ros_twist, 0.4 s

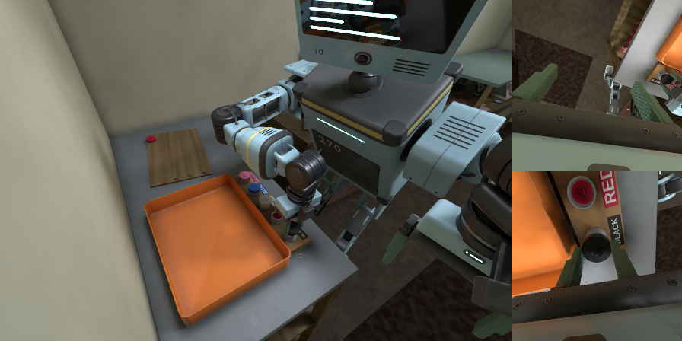R 401 73 79, 0 0 -100, -99 16 0, 41. L 461 363 299, 0 1 -100, 0 -100 -1, 110. Base. Camera 748 319 628, -48 -59 -65, -78 62 3

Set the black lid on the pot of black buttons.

right_twist: {linear: {x: 0.000, y: 0.000, z: -0.028}, angular: {x: 0.00, y: 0.00, z: 0.00}}
right_gripper: {position: 0.030}
left_twist: {linear: {x: 0.000, y: 0.000, z: 0.000}, angular: {x: 0.00, y: 0.00, z: 0.00}}
left_gripper: {position: 0.110}
cmd_vel: {linear: {x: 0.000, y: 0.000}, angular: {z: 0.000}}
